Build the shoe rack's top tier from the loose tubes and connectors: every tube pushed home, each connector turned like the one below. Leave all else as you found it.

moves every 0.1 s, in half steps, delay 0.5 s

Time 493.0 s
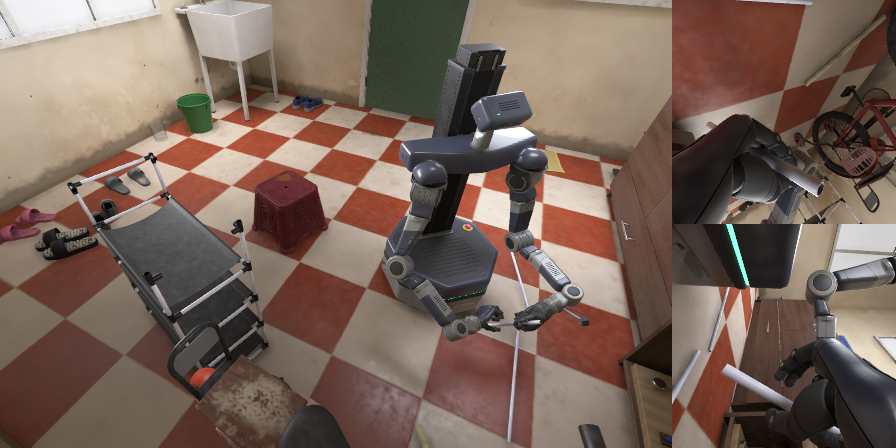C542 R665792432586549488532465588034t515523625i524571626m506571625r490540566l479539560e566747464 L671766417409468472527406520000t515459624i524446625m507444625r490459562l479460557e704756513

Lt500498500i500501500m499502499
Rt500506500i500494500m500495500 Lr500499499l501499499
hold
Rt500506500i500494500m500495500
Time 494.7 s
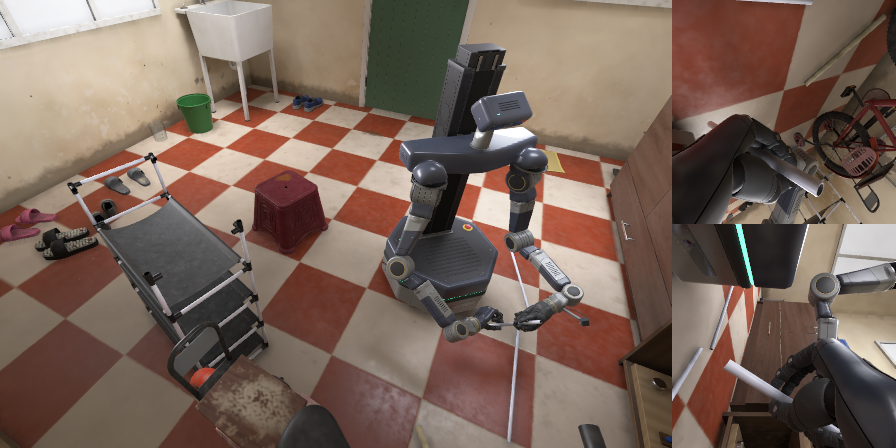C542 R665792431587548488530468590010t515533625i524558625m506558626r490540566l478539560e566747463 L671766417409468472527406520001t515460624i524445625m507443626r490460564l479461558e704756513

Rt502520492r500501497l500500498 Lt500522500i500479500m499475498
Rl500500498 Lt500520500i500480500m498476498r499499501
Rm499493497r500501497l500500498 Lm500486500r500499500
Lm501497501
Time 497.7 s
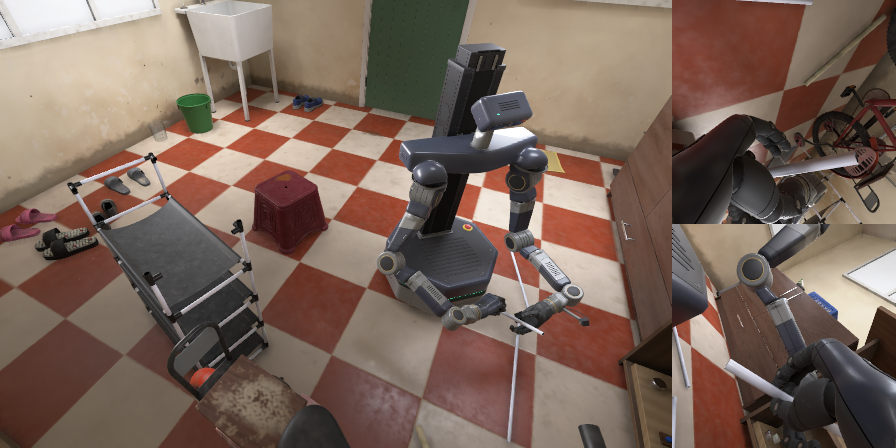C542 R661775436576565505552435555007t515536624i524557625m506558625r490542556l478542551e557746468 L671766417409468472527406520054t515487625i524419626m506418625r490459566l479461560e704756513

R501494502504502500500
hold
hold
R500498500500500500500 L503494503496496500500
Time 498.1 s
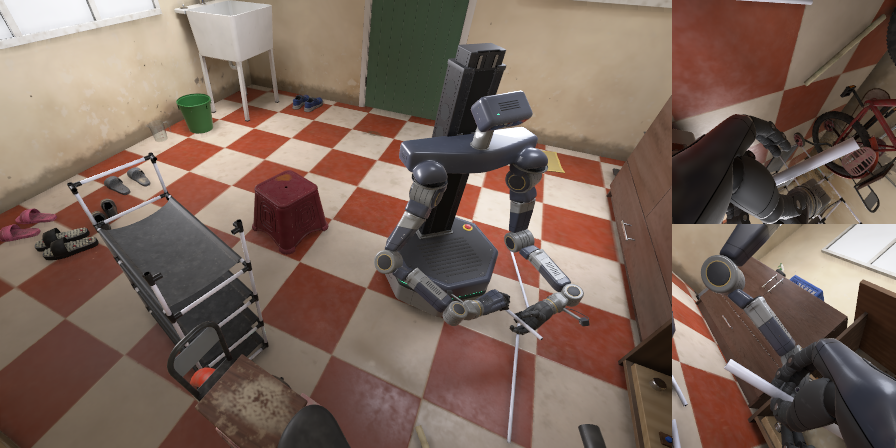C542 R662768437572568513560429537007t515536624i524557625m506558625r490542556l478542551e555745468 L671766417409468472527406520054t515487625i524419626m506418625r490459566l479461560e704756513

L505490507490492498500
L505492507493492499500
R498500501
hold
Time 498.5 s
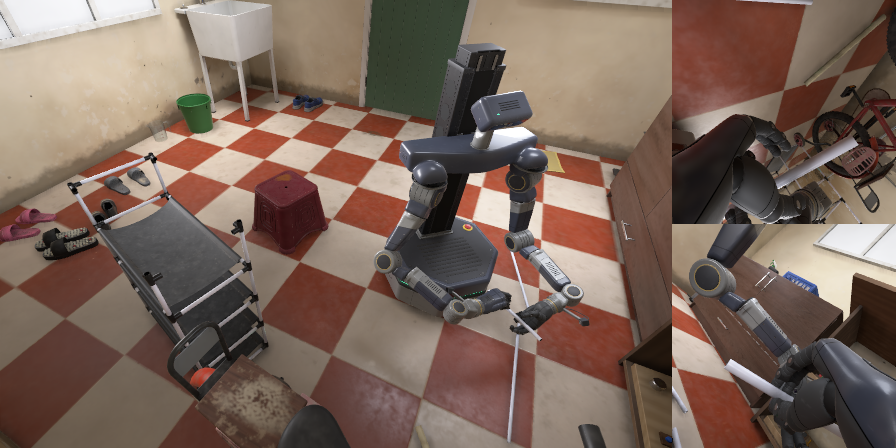C542 R662767437572568515561428533007t515536624i524557625m506558625r490542556l478542551e554744468 L671766417409468472527406520054t515487625i524419626m506418625r490459566l479461560e704756513

hold
Lt500496500i500504500m500504500
Lt500495500i500505500m500505500
Li500505500
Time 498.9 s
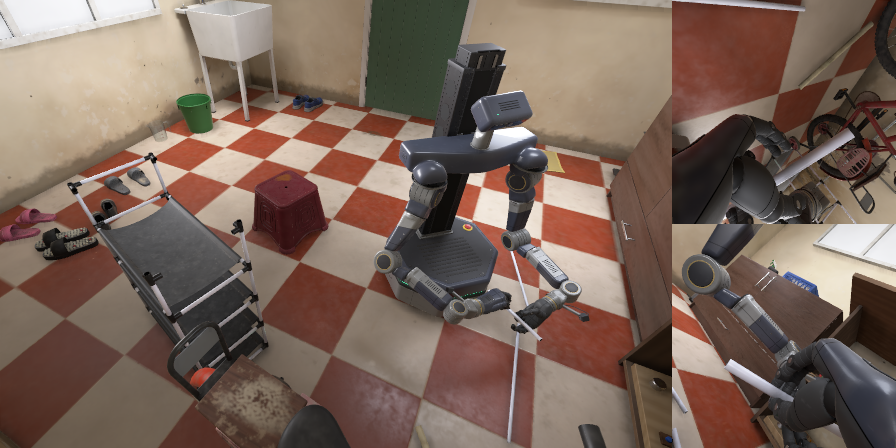C542 R662767437572568515561428532007t515536624i524557625m506558625r490542556l478542551e554744468 L672765418410468470525407525054t515487625i524419626m506418625r490459566l479461560e702757516

Lt500496500i500506500m500505500
Lt500496500i500506500m500505501
Lt500496500i500506500
Lt500495500i500506500m500505500
Lt500495500i500506500m500506500
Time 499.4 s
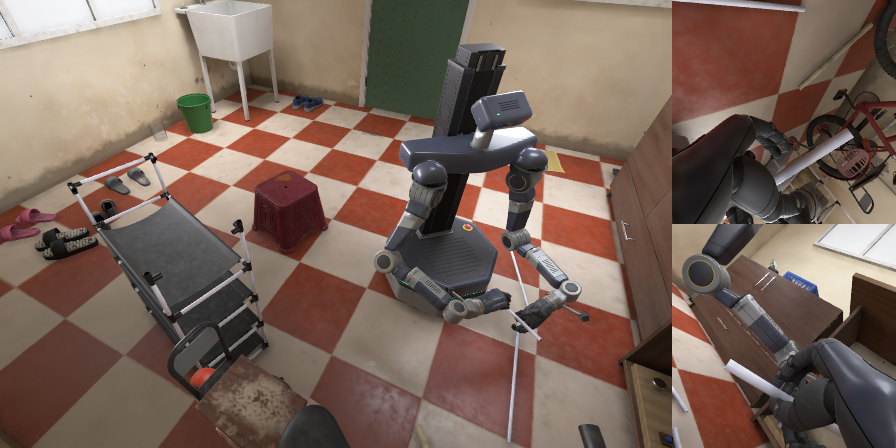C542 R662767437572568515561428532007t515536624i524557625m506558625r490542556l478542551e554744468 L672765418411468469525407525048t515485625i524422626m506421625r490459566l479461560e702757516

Lt500495500i500506500m500506500
Lt500495500i500506500m500506500
Lt500494500i500506500m500506500
Lt500494500i500506500m500506500
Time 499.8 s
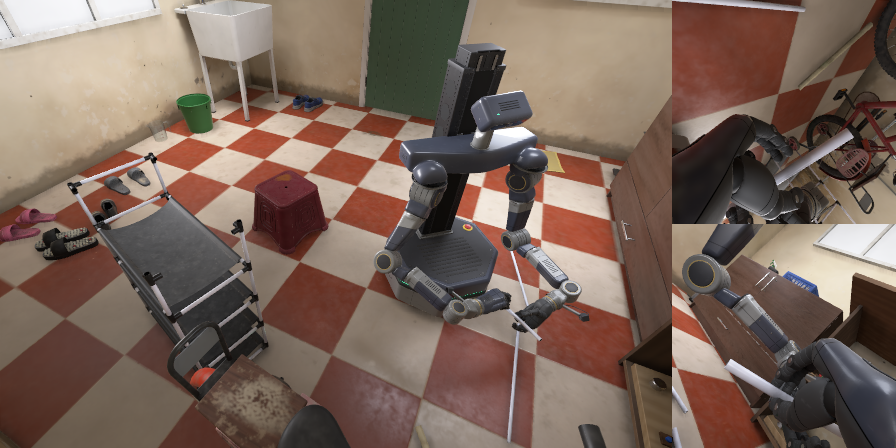C542 R662767437572568515561428532007t515536624i524557625m506558625r490542556l478542551e554744468 L672765418411468469525407525037t515480625i524429626m506427626r490459566l479461560e702757516

Lt500494500i500506500m500506500
Lt500494500i500505500m500506500
Lt500494499m500505499
Lt500498499i500503499m500501499
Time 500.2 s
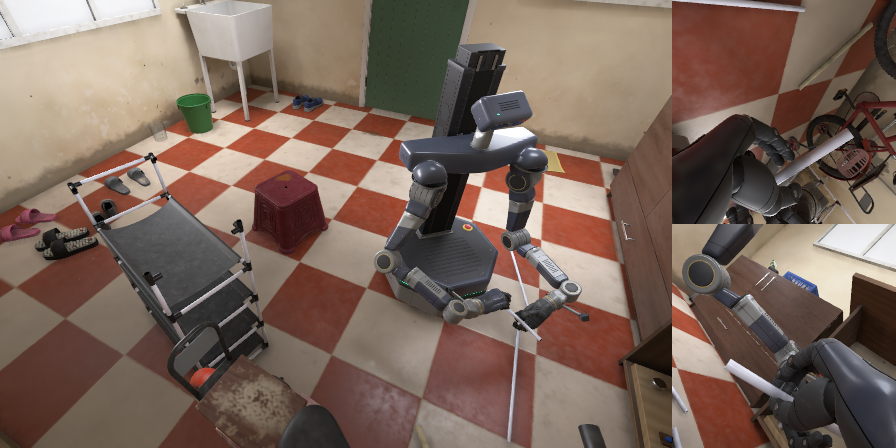C542 R662767437572568515561428532007t515536624i524557625m506558625r490542556l478542551e554744468 L672765418411468469525407525025t515475625i524436626m506434626r490459566l479461560e702757516

Lt501488496i498507497m500505497r500500499l500500499
Lt502480492i497511495m500509495r500500497l501500497
Lt502476491i497512495m499510495
Lt503476490i498513495m499510495r500500497
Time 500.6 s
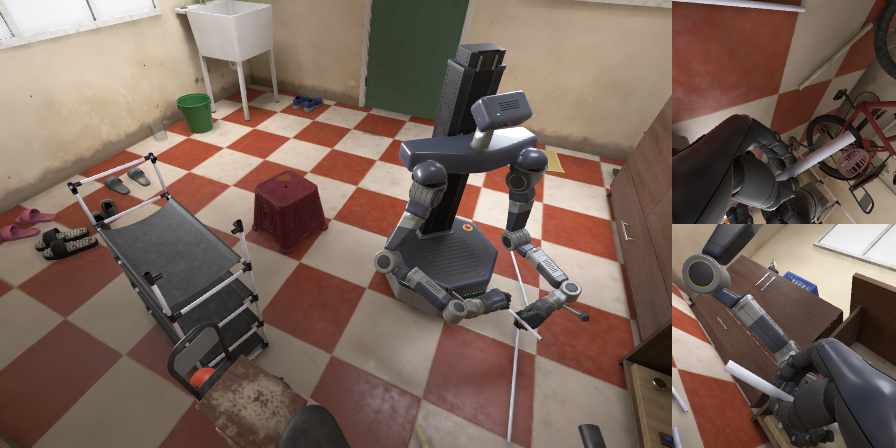C542 R662767437572568515561428532007t514536624i524557625m506559625r490542556l478542551e554744468 L672765418411468469525407525011t515468625i524442626m506441626r490459566l479461560e702757516

Lt503475490i498514494m499511495r500500497l501500498
Ll501500498
Lt503476490r500500497l500500498
Lt503477491i497513495m499510495r500500497l500500498
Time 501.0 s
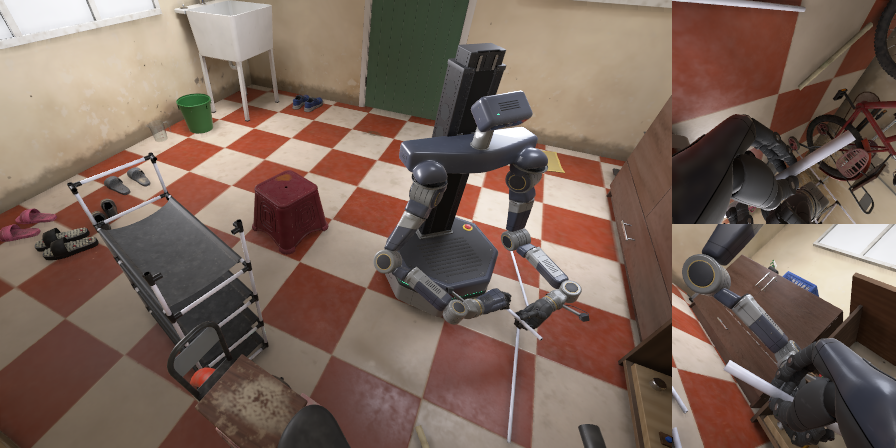C542 R662767437572568515561428532007t514536624i524557625m506559625r490542556l478542551e554744468 L672765418411468469525407525008t515466624i523444625m506443625r490459565l479461559e702757516

hold
Lt502479492i497512496m499509496r500499497l500499498
Rt503520493m499491496r499501500 Lm500508496l500499498
Lt502480492i497511495
Lt502481493i497511495r500499499l500499499
Lt502482494m500507497l500499499
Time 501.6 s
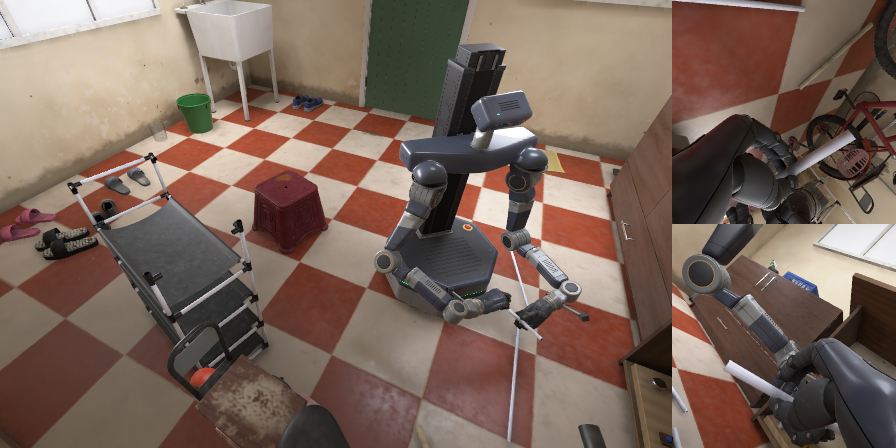C542 R662767437572568515561428532007t514536624i524557625m506559625r490542556l478542551e554744468 L672765418411468469525407525007t515466624i524444625m506443625r490460561l479461555e702757516

Lr499499499
Lt502481493r499499499l500499499
hold
hold
hold
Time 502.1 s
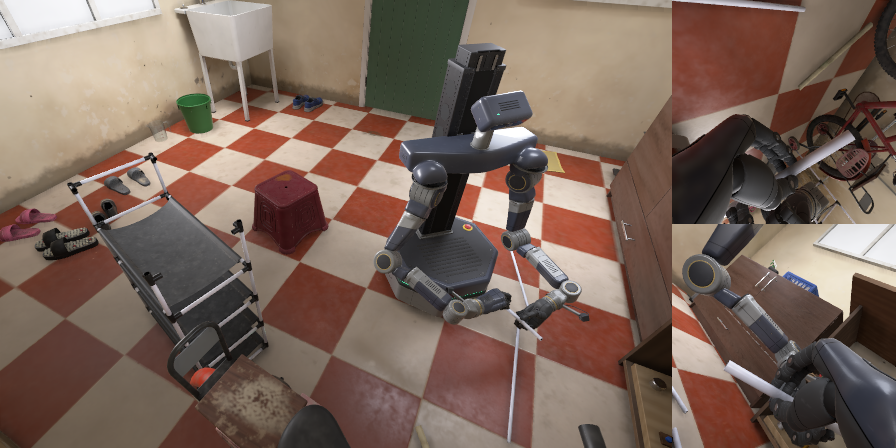C542 R662767437572568515561428532007t514536624i524557625m506558625r489543556l478542551e554744468 L672765418411468469525407525007t515466624i524444625m506443625r490459557l479460552e702757516

Lt502480492m499508496r500499500
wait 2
Rt502510497i499494498m500496498 Lt502479492i498512495
Rt500499500i500499500m500499500 Lt503478492m499509496
Rt500499500i500502500m500502500 Li498513495
Rt500498500i500503500m500503500 Li498512495
Rt500497500i500504500m500504500
Rt500492500i500508500m500508500r500499502l500499501 Lm500508496
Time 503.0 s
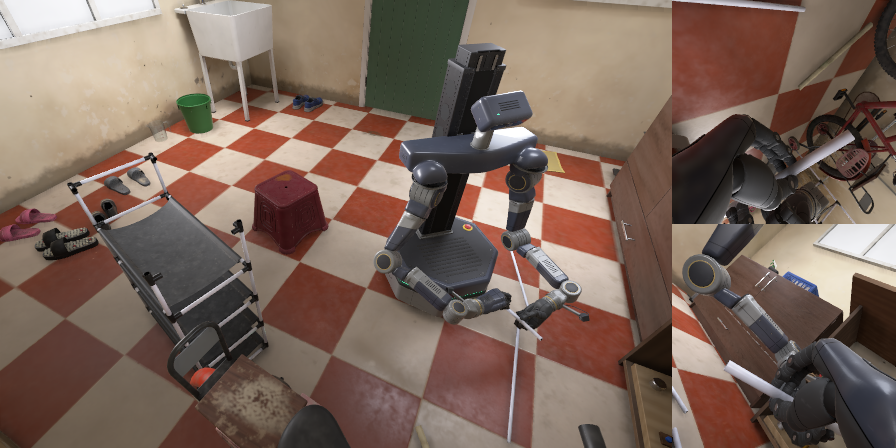C542 R662767437572568515561428532007t514536624i524557625m506558625r489543556l478542551e554744468 L672765418411468469525407525007t515466624i523444625m506443625r490457556l478458551e702757516

Rt500490500i500510500m500509500r500500504l501497503
Rt501493500i499508500r500499505l500498504
Rr500499503l501498506 Lt503479492i497511496
Rr501497504
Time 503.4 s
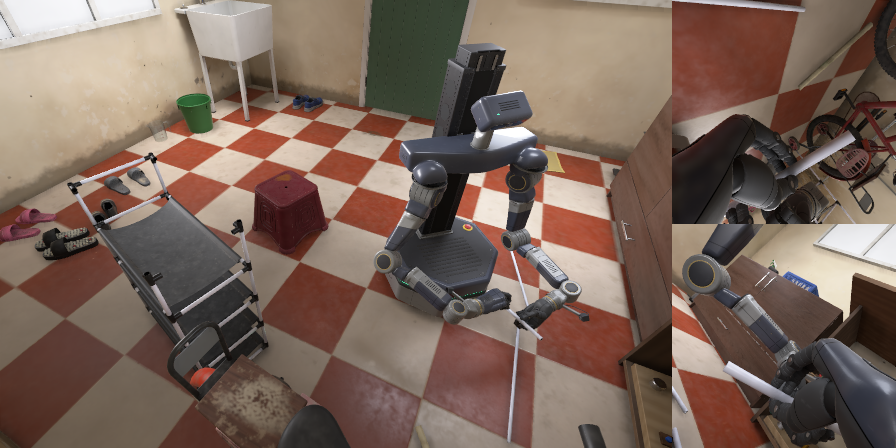C542 R662767437572568515561428532011t514533625i524559625m506560625r489543556l478542551e554744468 L672765418411468469525407525007t515466624i524444625m505443625r490457556l478458551e702757516

Rr501498504l501500504
Rr500499505l501500502
Rr500500502l500500502
Rr500500502l500500501 Lt503480493m500507497
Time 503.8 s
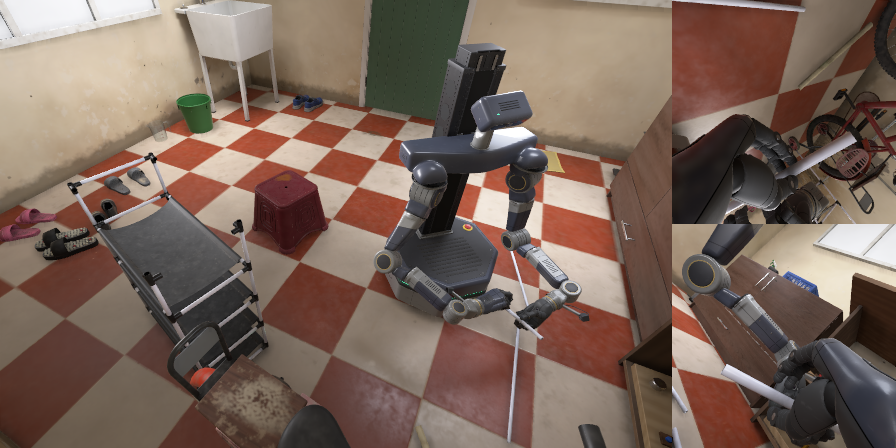C542 R662767437572568515561428532028t514525625i524567625m506568625r490542559l478540552e554744468 L672765418411468469525407525007t515466624i524445625m506443625r490457556l478458551e702757516

hold
hold
R490490498
R479478496
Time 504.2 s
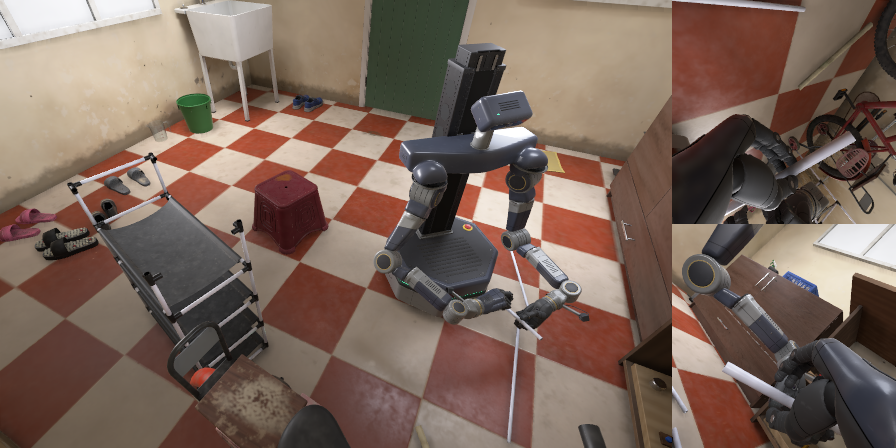C542 R662767437572568515561428532032t515523625i523570625m506570625r490540564l479539558e554744468 L672765418411468469525407525007t515466624i524444626m506443625r490457556l478458551e702757516

R470464491
R468458486501504502500e470480496 Lt502481493i498510496
R477460482504514509500e465476495
R493464479507522517500
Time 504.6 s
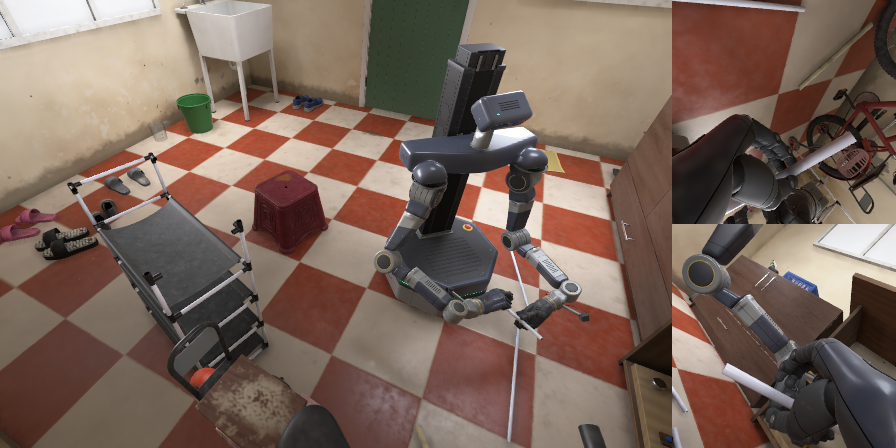C542 R662767437572568515561428532032t515523625i523570625m506570625r490540566l478539559e554744468 L672765418411468469525407525007t515466624i524444626m507443625r490457556l478458551e702757516

R507470475508528518500
R513474475508530518500
R515474474508528518500 Lt503481493
R517476473508528518500 L499498503
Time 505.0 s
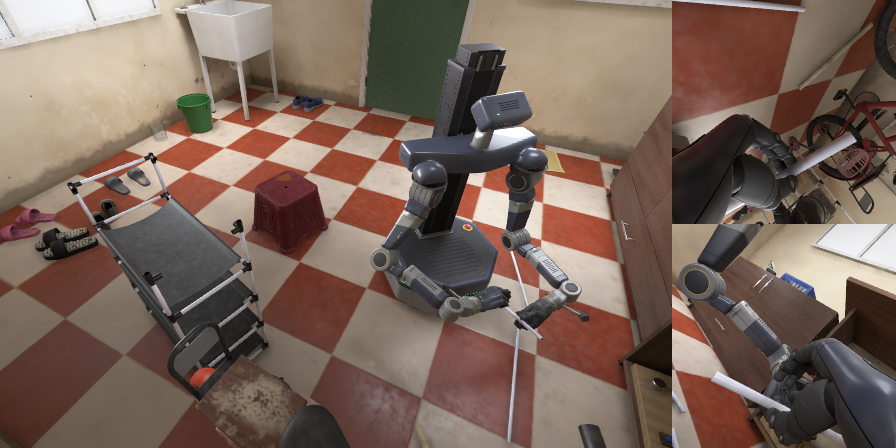C542 R657761435572568515561428532032t515523625i523570625m506570625r490540566l478539559e550742468 L672765418411468469525407525007t515466624i524444626m507443625r490457556l478458551e702757516

R519476472508530518500e482430442 L495494504502498499500
R519476472508530518500 L492492508504496498500
R517476473508530518500 L490490513504494498500
R518476475510528518500 L489488515506492498500
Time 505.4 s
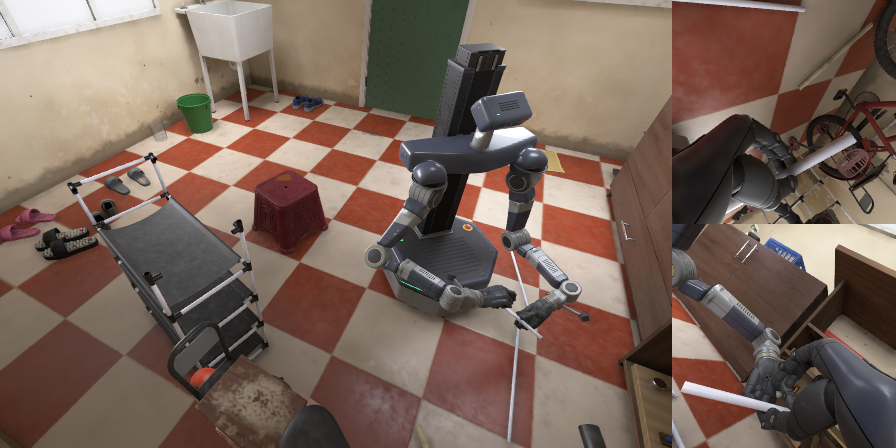C542 R656755430565576506574435517032t515523625i523570625m506570625r490540566l478539559e544736466 L672765418411468469525407525007t515466624i524444625m507443625r490457556l478458551e702757516

R518474477510526518500e524382433 L487488516507492497500
R518476477509526516500e528418453 L488486514506492499500
R518476475507528517500e534464468 L488486514506492499500
R518476471508530518500e538488473 L487486516506492498500
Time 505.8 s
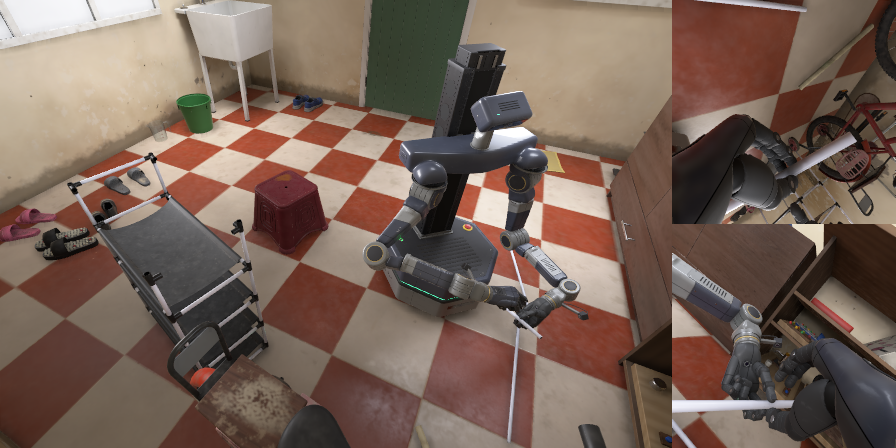C542 R660749423552585497585448493032t515523625i523570625m506570625r490540566l478539559e540721454 L671764419411469467524406524007t515466624i524444625m507443625r490457556l478458551e701758518

R517476469508530518500e547488471 L486484517506492498500
R518476471508530518500e548480471 L486484517508492499500
R518476471508530518500e555472470 L486486517508492499500
R518476471508530518500e555464472 L487486516506492498500
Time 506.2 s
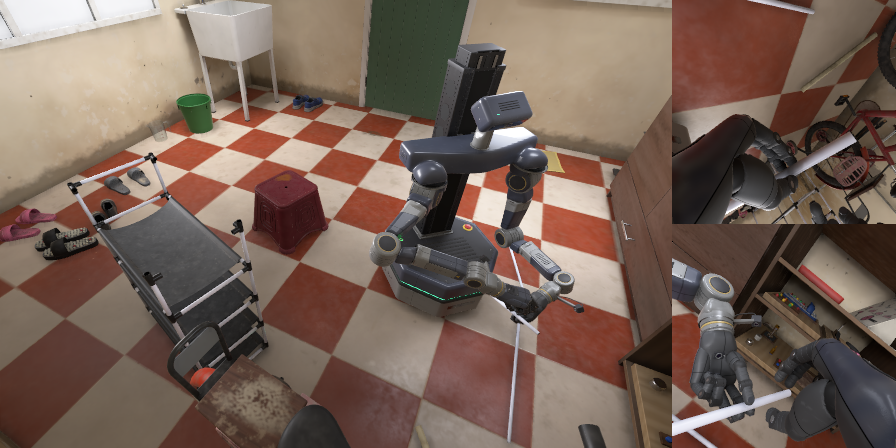C542 R663745417539592494588461473032t515523625i523570625m506570625r490540566l478539559e544698440 L669762421413472461521405521007t515466624i524444625m507443625r490457556l478458551e696759523

R518476471508530518500 L487484516506492498500
R520476470508528518500 L486484517508492499500
R520478470508528518500 L485486515508492499500
R518478471508528518500 L485486515506492498500
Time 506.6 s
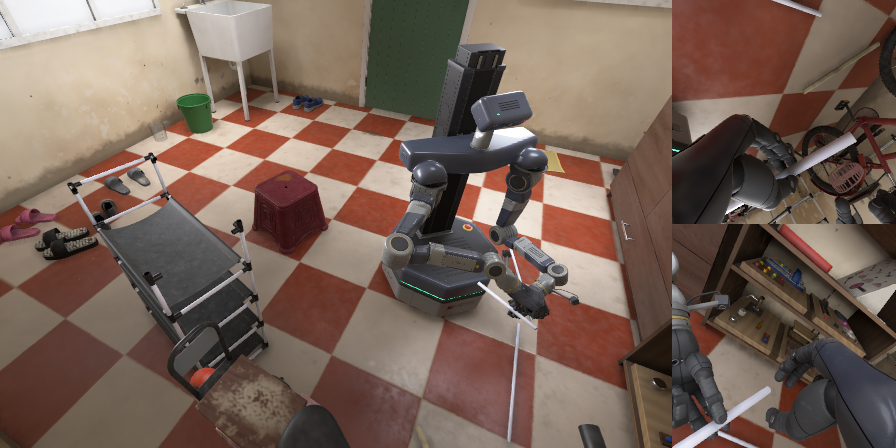C542 R667740410524597492584475452032t515523625i523570625m506570625r490540566l478539559e554694434 L666759424415475454519403517007t515466624i524444625m507443625r490457556l478458551e692760527

R512482482504520514500 L490488513504494498500
R504492494501508506500
R500498500
L500500500500500500500
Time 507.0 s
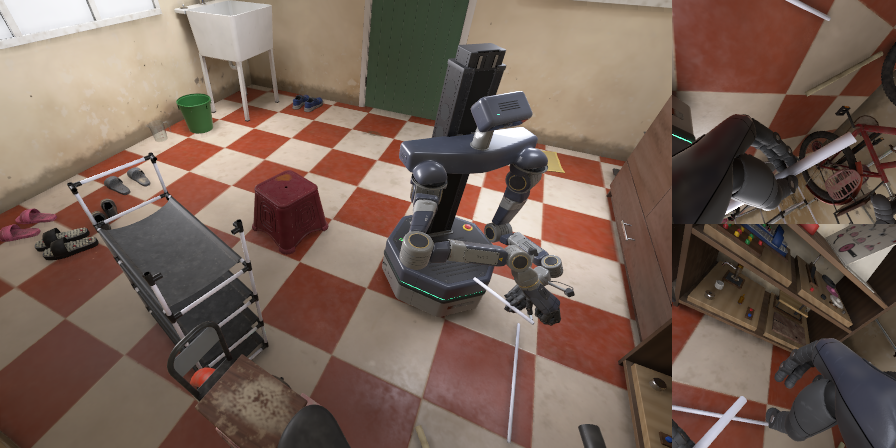C542 R670735404509599495574490434032t515523625i523570625m506570625r490540566l478539559e567686428 L663756428418479447516402513007t515466624i524444625m507443625r490457556l478458551e688760532

hold
hold
hold
hold
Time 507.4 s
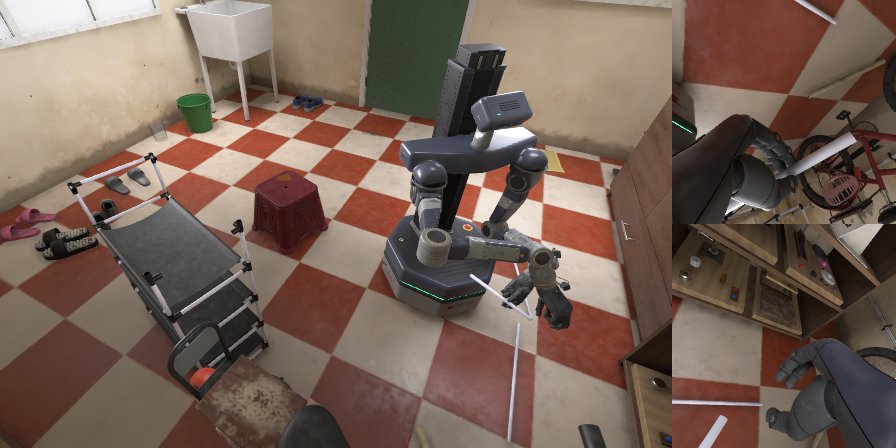C542 R672732400498600498564500423032t515523625i523570625m506570625r490540566l478539559e577681426 L661754430420482443515402511007t515466624i524444625m507443625r490457556l478458551e685760534

hold
R499498503
R499494503e498488501 L500494500
R500488500e502484499 L500488500e500488500
R500480500e502484499 L498482501e500480500
R500476500e502478499 L500476500e500476500
R499470503e500472500 L501470502e500470500
R499464503e500466500 L501462502e500464500
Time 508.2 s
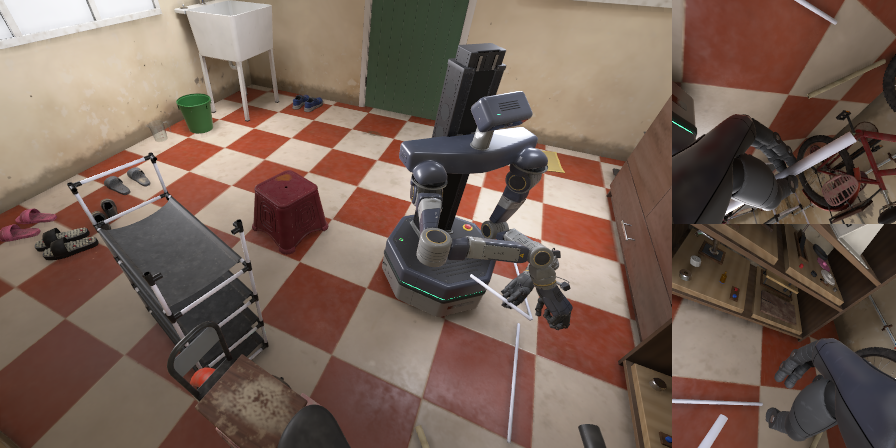C542 R672732400498600498564499424032t515523625i523570625m506570625r490540566l478539559e577681426 L661754430420482443515402511007t515466624i524444625m507443625r490457556l478458551e685760534

R500458500e502460499 L498458501t504481493e500460500
R500452500e502456499 L498454501e501458497
R501446502e502456499 L500448500e503458497
R499450503e500456500 L501450502e503458497
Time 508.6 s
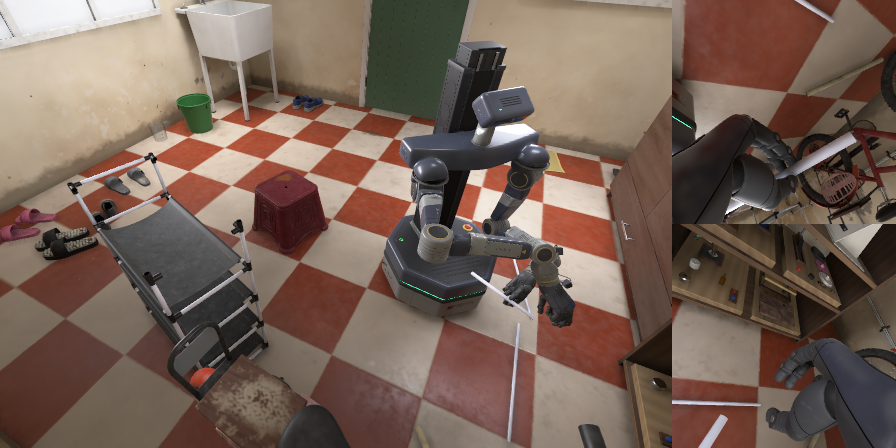C542 R672727400498600498564499424032t515523625i523570625m506570625r490540566l478539559e577676426 L661750430420482443515402511007t515466624i524444625m507443625r490457556l478458551e686756534

R500454500e500458500 L499454503e502458499
R500458500e502460499 L500458500e500458500
R501456502e502458499 L500456500e502458499
R499456503e500458500 L498456501e502458499
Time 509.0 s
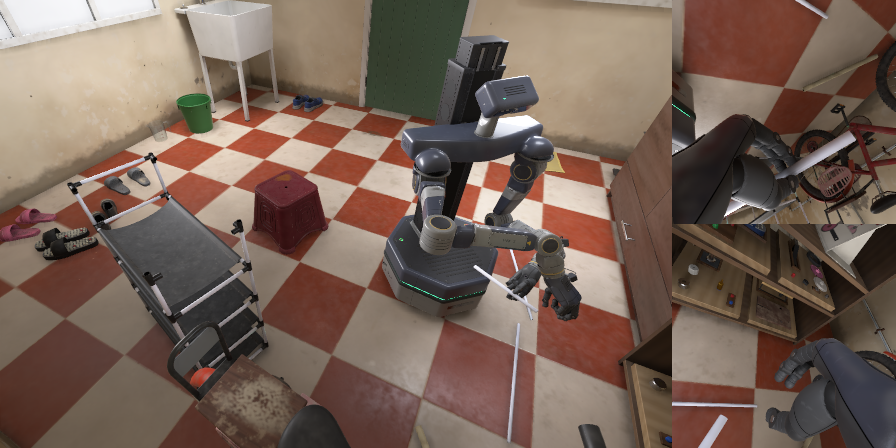C542 R672718400498600498564499423032t515523625i523570625m506570625r490540566l478539559e577667426 L661740430420482443515402511007t515466624i524444625m507443625r490457556l478458551e686748534

R499456503e500458500 L501456502e500458500
R500460500e502460499 L501460502e500458500
R500458500e502460499 L498458501e500460500
R501458502e502462499 L500460500e500460500
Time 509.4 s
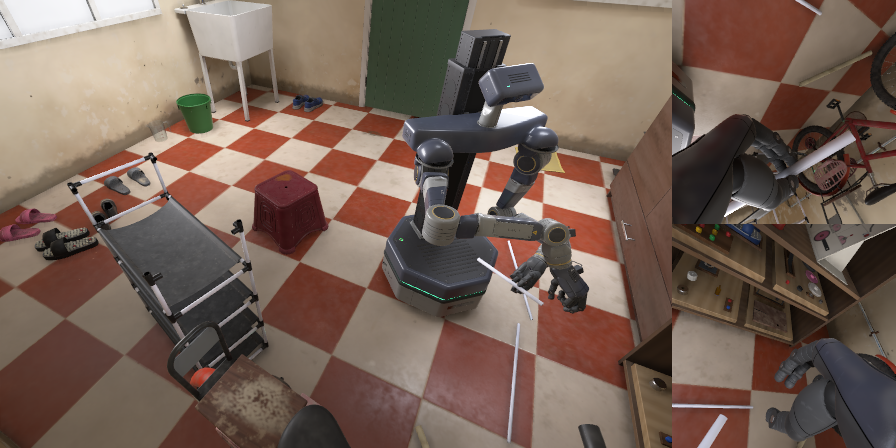C542 R672708400498600498564499423032t515523625i523570625m506570625r490540566l478539559e577658426 L661730430420482443515402511007t515466624i524444625m507443625r490457556l478458551e686738534

R499456503e500460500 L501456502e502460499
R499458503e500460500 L501458502e502460499
R500460500e500460500 L500460500e500460500
R500460500e502462499 L498460501e500458500
